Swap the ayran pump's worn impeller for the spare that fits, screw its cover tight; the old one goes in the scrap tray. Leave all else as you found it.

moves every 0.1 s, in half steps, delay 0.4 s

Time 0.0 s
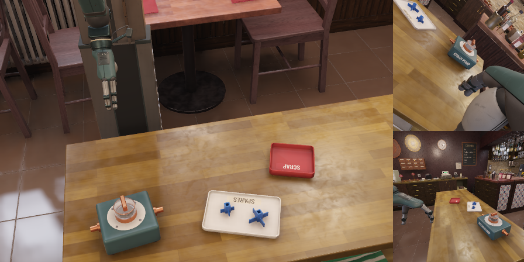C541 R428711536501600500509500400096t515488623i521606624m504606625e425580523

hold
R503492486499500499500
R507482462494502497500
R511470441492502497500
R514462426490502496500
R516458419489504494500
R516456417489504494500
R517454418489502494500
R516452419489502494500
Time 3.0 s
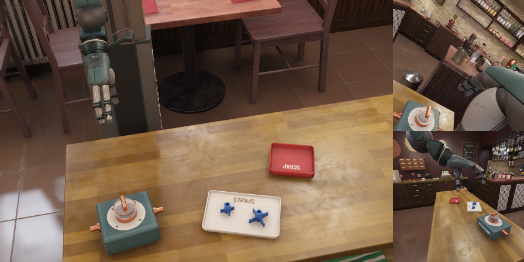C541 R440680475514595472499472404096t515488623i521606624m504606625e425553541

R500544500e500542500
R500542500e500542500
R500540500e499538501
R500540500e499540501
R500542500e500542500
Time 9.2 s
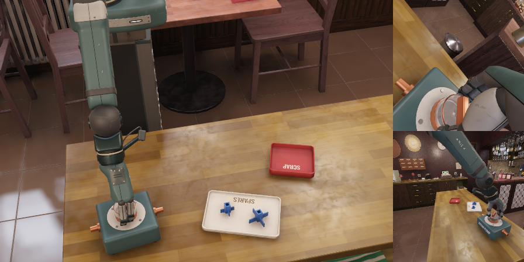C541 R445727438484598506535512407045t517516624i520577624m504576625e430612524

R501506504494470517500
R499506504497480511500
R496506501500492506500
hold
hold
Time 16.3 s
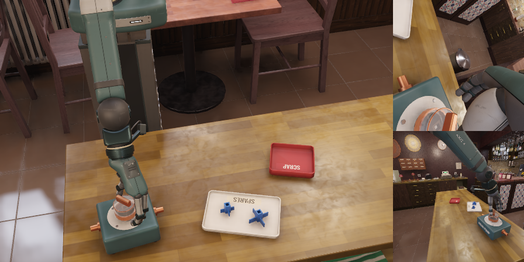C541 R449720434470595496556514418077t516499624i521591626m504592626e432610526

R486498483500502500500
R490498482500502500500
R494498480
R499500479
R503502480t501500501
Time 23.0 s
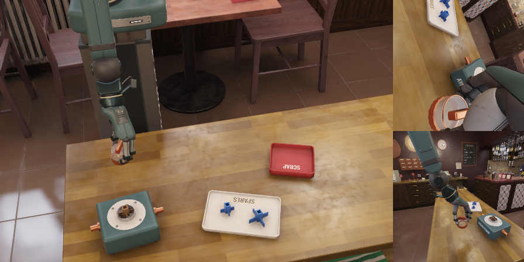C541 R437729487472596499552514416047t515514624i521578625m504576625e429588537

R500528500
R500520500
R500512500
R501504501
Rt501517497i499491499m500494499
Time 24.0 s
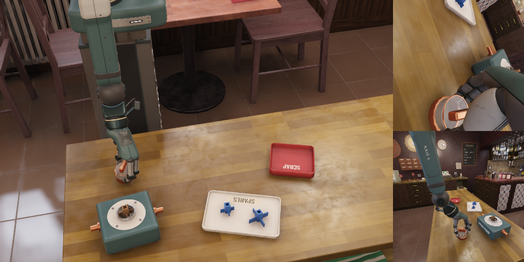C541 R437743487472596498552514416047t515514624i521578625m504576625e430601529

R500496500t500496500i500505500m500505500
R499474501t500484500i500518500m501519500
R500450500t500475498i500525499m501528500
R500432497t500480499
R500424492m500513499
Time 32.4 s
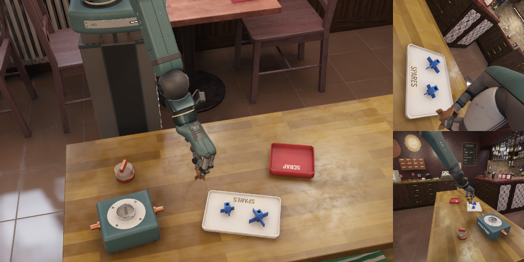C541 R499720465491599493562500421002t516533623i516556625m506544563e454600539

R602506551500482497500
R602506551499482499500
R600506550500482500500
R599506551500482500500
R600506550500484500500
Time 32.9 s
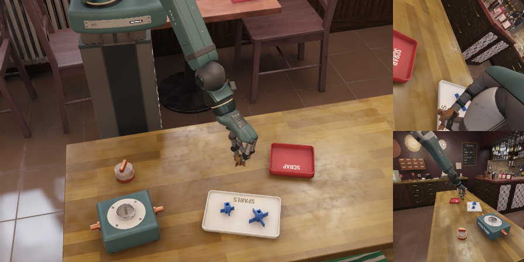C541 R528722480493599492576500435002t516533623i516556625m506544563e467604545

R596512548501484499500
R582528543499486499500
R564544533499490499500
R535552518
R511548509
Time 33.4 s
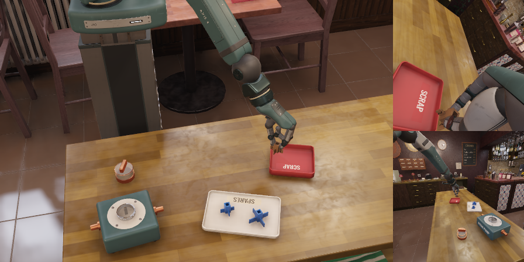C541 R555725492494599491585501448002t516533623i516556625m506544563e479613551

R501528504
hold
R500500500
R499500499500500500500
R499502499
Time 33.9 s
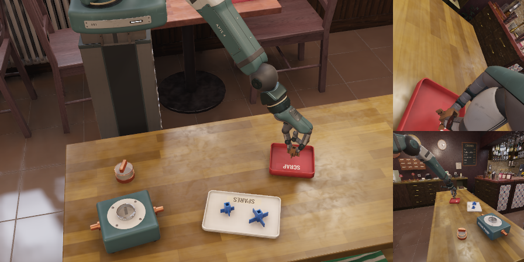C541 R561735496494599491587500451002t516533623i516556625m506544563e483625553

R500514500
R500526500
R500528500
R500522500
R499518501
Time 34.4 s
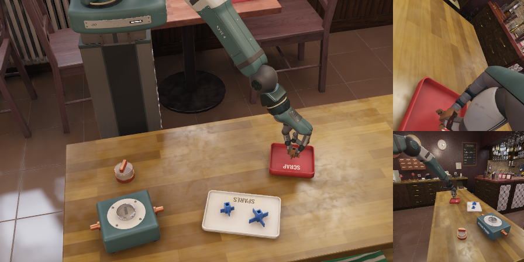C541 R561736496494599491587500451002t516533623i516556625m506544563e484627553

R500514500
R500510500
hold
hold
R497504500t501514495i502485494
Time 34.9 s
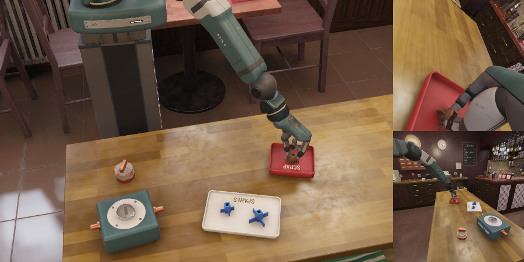C541 R561742496495599490587500451002t516533623i516556625m506544563e484632552

R497502500t501500500i500500501
R500500500t500498500i500502500
R500496500t500496500i500504500
R500478500t500490500i500512499m500500502
R496456499t500483500i499521499m500497504
R482444487501506499500t500489501i499516500m500499507
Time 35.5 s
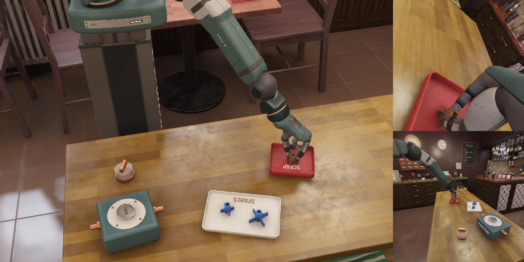C541 R561741496495599491587500451005t516531624i516558626m506544563e484631552

R465446470504514496500i499508501m500500506
R444464452506524494500t500500501m500501506
R428486439509530492500m500501505
R420496433509532492500
R420496431509532492500
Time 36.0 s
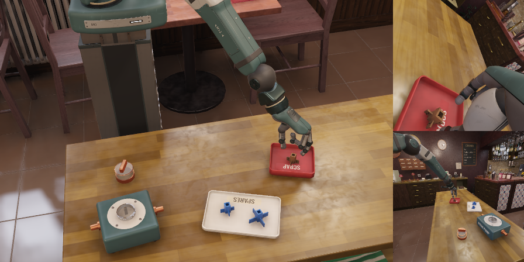C541 R556730492496600493583499445029t515516624i515577625m506543570e481621552

R418496432509534492500
R418496432509532492500
R418496432507532490500
R418496432507532490500
R417496433507532490500
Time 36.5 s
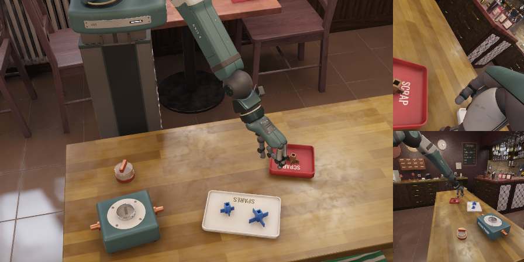C541 R537729476503600500565498424028t515517625i515576626m506544574e472616543

R417498433507532490500
R421504438504530490500
R429514443503528492500
R456526465503516494500
R483534486501506499500
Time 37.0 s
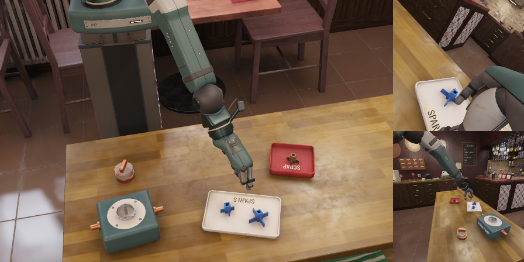C541 R516728458513599505538500408028t515517625i515576626m506544574e461616535

R494524497
R497510500
hold
hold
R510512501t499506500i500493500
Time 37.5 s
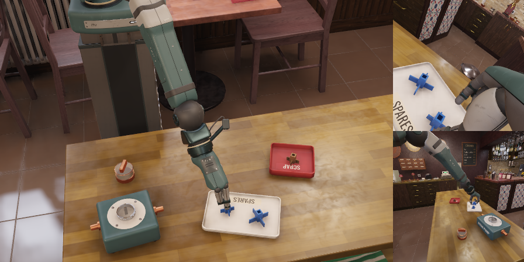C541 R507734450517598505525500403028t515517625i515576626m506544574e456622531

R518526504500498500500
R514534503t500505500i501493500
R507530501499498499500t500505500i500493500
R501518501t500505500i500493500
R500504500500500500500t500505500i500493500
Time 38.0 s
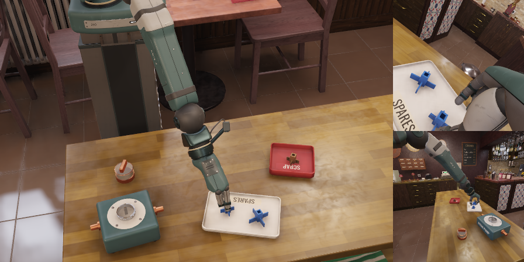C541 R509738451517598505527500404020t515522625i515571626m506544574e457625531

Rt500506500i500492500
Rt500506500i501493500
R500502500t500506499i501492499
Rt500506499i501492499
R499504501t501504499i501495499
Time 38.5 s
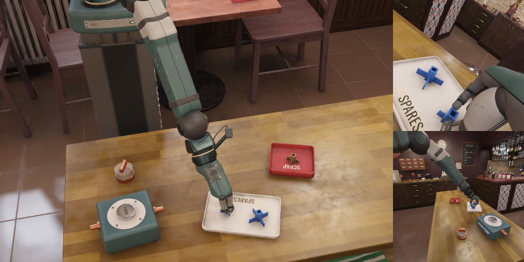C541 R510741451518598505527500404010t515528625i515562626m506544574e458628530

R499506501t501508498i502491497m500500498
Rt501513496i502488495m500500497
Ri502488495
Rm500500497
Rm500500497
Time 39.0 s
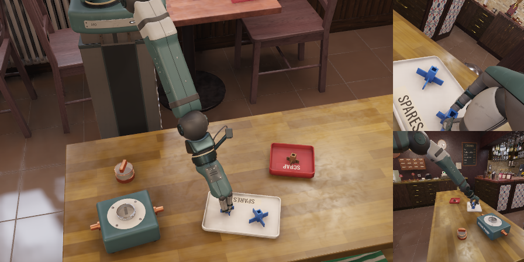C541 R509741451518598505527500404004t515531625i516557626m506544574e458629530

Rm500500497
hold
R500500500m500500497
R500482500
R500458500
R500430500t502512497m500500497
R494414500
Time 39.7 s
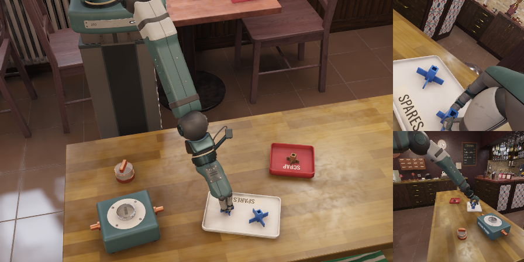C541 R509741451518598505527500404003t515532624i516556626m506544568e458629530

R477408497500504500500
R456412493500506500500m500501498
R428438487500510500500
R407468483501514501500
R395488480501518501500
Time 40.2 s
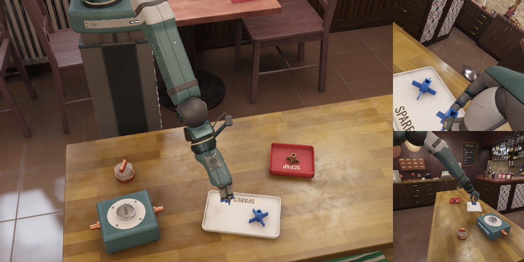C541 R509725451518598504526500404004t515532624i517556626m507544564e456613533

R393496480500518500500
R391500481500518500500
R388500481500518500500
R390500480500518500500
R390502480501518501500
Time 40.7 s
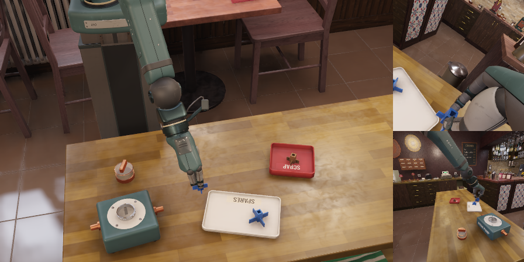C541 R486714447518598502514500401004t515532624i517556626m507545562e444602533

R393500480500518500500
R400502484500518500500
R429514489500512500500
R462526493
R484522496
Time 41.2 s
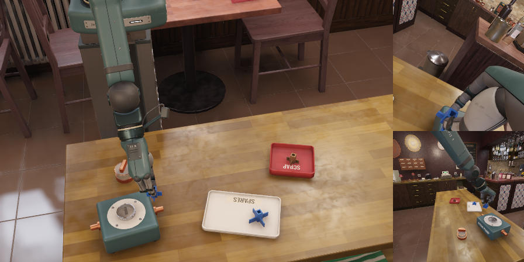C541 R457714442518598499497500400004t515532624i517556626m507545562e431599530

R494508500500500500500
R497500500
R497498500500500500500
R499500499
R499504499
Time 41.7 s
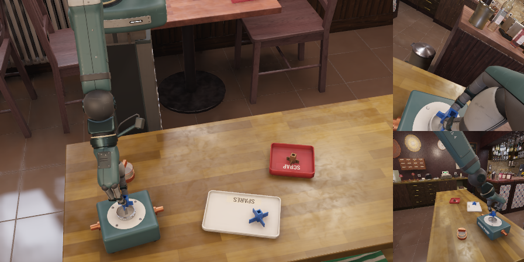C541 R445718439518598498489500401004t515532624i517556626m507545562e427602528

R497506497
R497508497
R499510499
R500510500
R501508501501498501500
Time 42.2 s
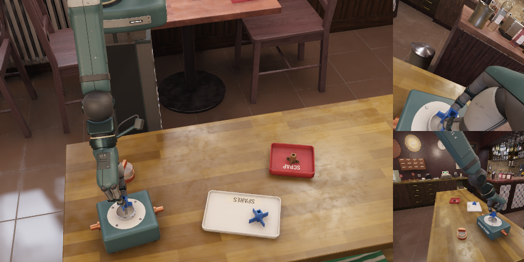C541 R444719439518598498489500401004t515532624i517556626m507545562e427602528

R503504500500490508500
R503502500501480516500
R503504500501474518500
R503504500500474520500
R503504500499474518500
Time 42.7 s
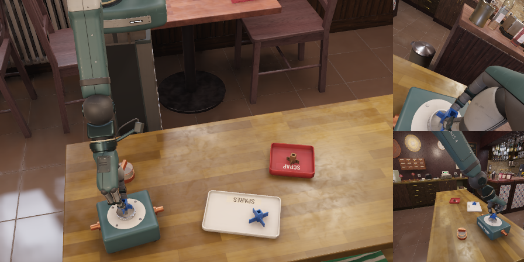C541 R444721439517599498491500400004t515532624i517556626m507545562e427604527

R503504500499474518500
R503504500496474518500
R503506500496476516500
R501506501497484511500
hold
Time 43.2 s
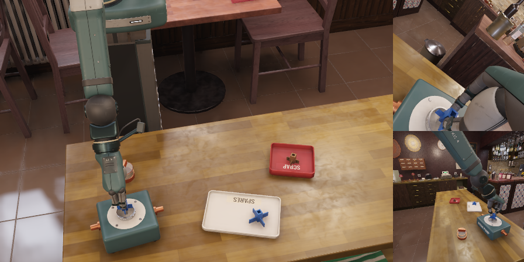C541 R444721439500600500514500401004t516532625i517556626m507545562e428605527

hold
R499512501499498501500t502516495i502485495m500500501
R497520503494496503500t503528489i504475488m500499502
R497526503490498501500t505537482i507466480
R496532504490502499500i507465479m499500500
